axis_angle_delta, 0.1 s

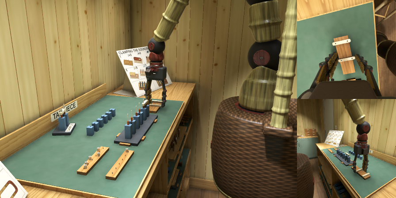R 515 -116 47, 0 0 -100, -100 1 0, 66. Camera 16 1031 444, 41 -87 -29, -90 -43 0

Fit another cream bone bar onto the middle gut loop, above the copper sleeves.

position: 0.0 0.0 0.0; gripper: 5.3
